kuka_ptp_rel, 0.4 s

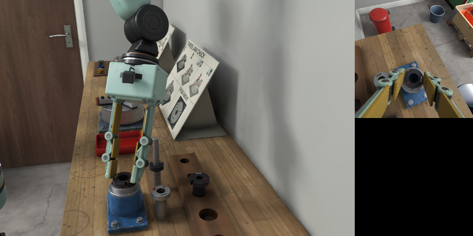R joints 24 35 117 133 -41 -45, 563 -411 116, -23 -42 -88, -88 48 0, 49. Torso joints 152. Camera 557 -1085 530, 17 90 -40, 98 -19 -1

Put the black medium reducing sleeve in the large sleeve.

PTP_REL {A1 0.07, A2 -0.05, A3 -0.06, A4 0.13, A5 0.01, A6 -0.22}
GRIP(64.2)
